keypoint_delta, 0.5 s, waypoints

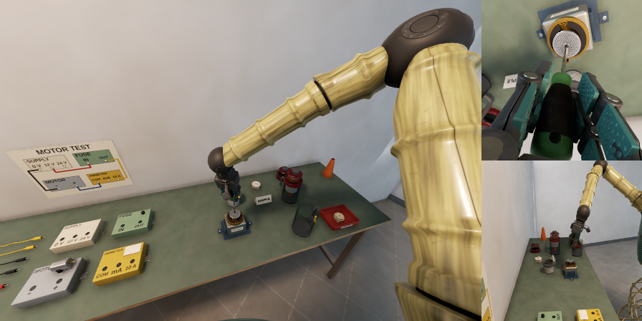R -37 505 497, 11 95 29, -96 3 28, 31. Base. Camera 1619, 0 55 83, 100 0 0

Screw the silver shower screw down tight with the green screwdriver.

R495504504476502502537499491 B499500500
